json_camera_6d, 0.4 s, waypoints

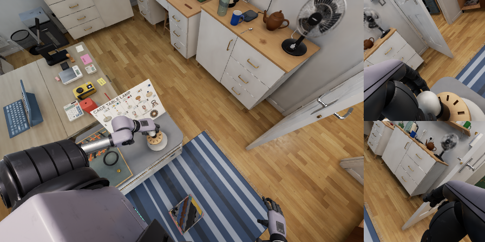R 428 473 723, 6 16 98, 39 -91 13, 96, tips 15 -12 123, 26 106 124, 5 106 125, -16 106 122, -40 102 103. L -181 70 827, -1 38 92, -93 35 -15, 35, tips 14 -22 124, 23 -72 125, 5 -72 125, -12 -43 55, -28 -40 51. Base. Head 44 67. Camera 1008, 0 -39 -92
{"right": {"position": [0.428, 0.473, 0.723], "rotation": [-0.920, -0.374, 0.115, 0.388, -0.913, 0.130], "gripper": 0.096, "thumb": [0.015, -0.012, 0.123], "index": [0.026, 0.106, 0.124], "middle": [0.005, 0.106, 0.125], "ring": [-0.016, 0.106, 0.122], "little": [-0.040, 0.102, 0.103]}, "left": {"position": [-0.181, 0.070, 0.827], "rotation": [0.378, 0.857, -0.350, -0.926, 0.348, -0.149], "gripper": 0.035, "thumb": [0.014, -0.022, 0.124], "index": [0.023, -0.072, 0.125], "middle": [0.005, -0.072, 0.125], "ring": [-0.012, -0.043, 0.055], "little": [-0.028, -0.040, 0.051]}, "base": [0.000, 0.000, 0.000], "head": [0.768, 1.172]}

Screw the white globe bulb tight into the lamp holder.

{"right": {"position": [0.429, 0.474, 0.722], "rotation": [-0.920, -0.374, 0.117, 0.387, -0.913, 0.130], "gripper": 0.096, "thumb": [0.015, -0.012, 0.123], "index": [0.026, 0.105, 0.124], "middle": [0.005, 0.106, 0.125], "ring": [-0.016, 0.106, 0.122], "little": [-0.040, 0.102, 0.103]}, "left": {"position": [-0.180, 0.071, 0.826], "rotation": [-0.067, 0.919, -0.389, -0.998, -0.061, 0.027], "gripper": 0.020, "thumb": [0.019, -0.066, 0.105], "index": [0.021, -0.048, 0.117], "middle": [0.005, -0.050, 0.116], "ring": [-0.012, -0.042, 0.056], "little": [-0.027, -0.040, 0.051]}, "base": [0.000, 0.000, 0.000], "head": [0.768, 1.172]}
